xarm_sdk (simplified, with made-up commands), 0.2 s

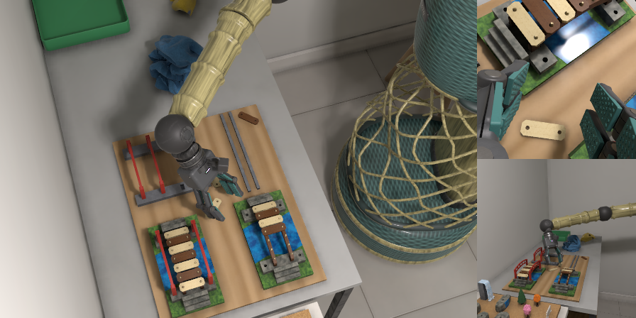R 703 417 882, -45 33 -83, 59 81 0, 65. Camera 711 1081 2299, -3 -48 -88, -100 3 2
arm.set_servo_cartesian([702.9, 416.7, 882.4, 179.9, -34.2, 144.1])
arm.set_gripper_position(496)

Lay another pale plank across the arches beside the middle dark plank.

arm.set_servo_cartesian([716.8, 407.9, 872.2, 179.9, -34.3, 148.5])
